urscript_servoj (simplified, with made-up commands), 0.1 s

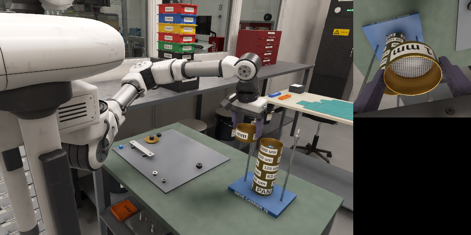R joints -29 107 75 104 84 96 108, 713 -204 1117, 26 -1 -97, 8 100 1, 76. Torso joints 666. Base. Camera 8 -515 1440, 69 62 -37, 68 -73 4
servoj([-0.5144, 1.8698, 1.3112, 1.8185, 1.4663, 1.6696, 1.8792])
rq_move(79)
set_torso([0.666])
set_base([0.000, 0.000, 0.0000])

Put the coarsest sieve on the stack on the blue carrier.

servoj([-0.3791, 1.8770, 1.3452, 1.6893, 1.4909, 1.6755, 1.8811])
rq_move(97)
set_torso([0.665])
